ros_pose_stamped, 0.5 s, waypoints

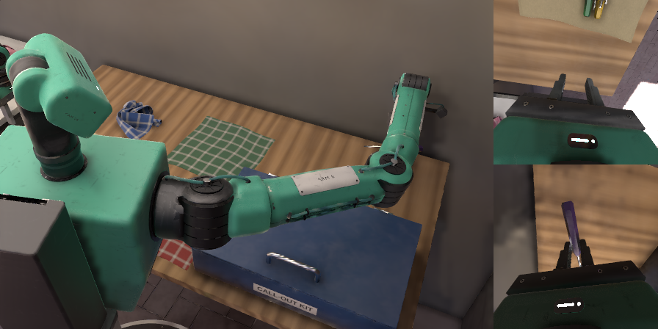R 628 -692 103, 0 -1 -100, -100 -10 0, 18. L 503 435 164, 0 0 -100, -96 27 0, 40. Base. Camera -495 -418 1041, 71 11 -69, 16 -99 1
right_pose: {position: {x: 0.6275, y: -0.6916, z: 0.1029}, orientation: {x: 0.741, y: -0.672, z: 0.004, w: 0.002}}
right_gripper: {position: 0.0177}
left_pose: {position: {x: 0.5027, y: 0.4353, z: 0.1640}, orientation: {x: 0.604, y: -0.797, z: 0.000, w: 0.001}}
left_gripper: {position: 0.0397}
base: {forward: 0.0000, left: 0.0000, turn_left: 0.000}

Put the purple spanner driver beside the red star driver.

right_pose: {position: {x: 0.5981, y: -0.4917, z: 0.1290}, orientation: {x: 0.908, y: -0.419, z: 0.004, w: -0.001}}
right_gripper: {position: 0.0085}
left_pose: {position: {x: 0.5029, y: 0.4353, z: 0.1639}, orientation: {x: 0.604, y: -0.797, z: 0.000, w: 0.001}}
base: {forward: 0.0001, left: 0.0000, turn_left: 0.000}
